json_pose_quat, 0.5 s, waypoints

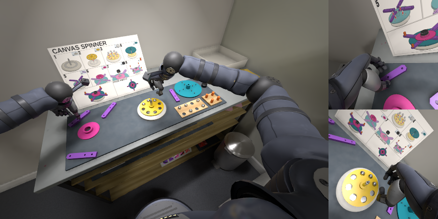R 600 -141 961, 1 0 -100, 95 31 0, 12, tips 17 28 107, 17 67 108, 7 44 73, -10 40 65, -22 39 59. L 633 265 900, 0 0 -100, -74 -68 0, 32, tips 15 -23 125, 24 -70 126, 6 -70 125, -10 -40 66, -21 -39 59. Base. Camera 125 -26 1362, 64 -22 -74, -32 -95 0
{"right": {"position": [0.600, -0.141, 0.961], "rotation": [0.004, 0.585, 0.811, 0.000], "gripper": 0.012, "thumb": [0.017, 0.028, 0.107], "index": [0.017, 0.067, 0.108], "middle": [0.007, 0.044, 0.073], "ring": [-0.010, 0.040, 0.065], "little": [-0.022, 0.039, 0.059]}, "left": {"position": [0.633, 0.265, 0.900], "rotation": [0.000, -0.915, 0.403, 0.000], "gripper": 0.032, "thumb": [0.015, -0.023, 0.125], "index": [0.024, -0.070, 0.126], "middle": [0.006, -0.070, 0.125], "ring": [-0.010, -0.040, 0.066], "little": [-0.021, -0.039, 0.059]}, "base": [0.000, 0.000, 0.000]}

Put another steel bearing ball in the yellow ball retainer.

{"right": {"position": [0.569, -0.333, 0.960], "rotation": [0.000, 0.483, 0.876, -0.004], "index": [0.017, 0.066, 0.108], "middle": [0.007, 0.044, 0.074], "ring": [-0.010, 0.040, 0.066], "little": [-0.021, 0.039, 0.060]}, "left": {"thumb": [0.015, -0.022, 0.125]}}
